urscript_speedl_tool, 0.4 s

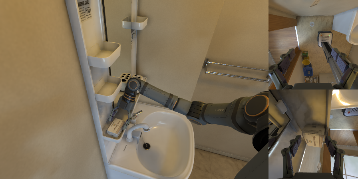R -78 633 514, -38 85 -37, 86 18 -48, 76. L -119 311 -176, 0 100 0, 29 0 96, 106. Camera 1743, 1 62 78, 100 -1 0

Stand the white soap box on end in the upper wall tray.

speedl(in_tool([0.001, 0.000, 0.000, 0.00, 0.00, 0.00]), a=5) # right
rq_move(129) # right
speedl(in_tool([0.000, 0.000, 0.000, 0.00, 0.00, 0.00]), a=5) # left
rq_move(0) # left
